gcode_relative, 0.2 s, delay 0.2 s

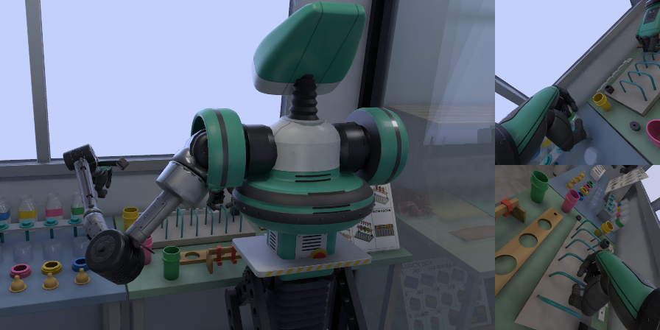R 472 42 84, 3 -15 -99, 5 99 -15, 7, tips 17 31 106, 18 63 108, 6 43 74, -10 40 66, -21 39 59. L 415 421 195, 29 -10 -95, -90 31 -31, 6, tips 18 -32 106, 18 -63 108, 7 -43 74, -10 -40 66, -21 -39 60. Base. Camera -945 484 724, 89 -33 -31, -32 -94 6

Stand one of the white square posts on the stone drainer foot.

T1 G91 G1 X0.1 Y1.0 Z29.6 A0.0 B0.0 C0.0 S6.8
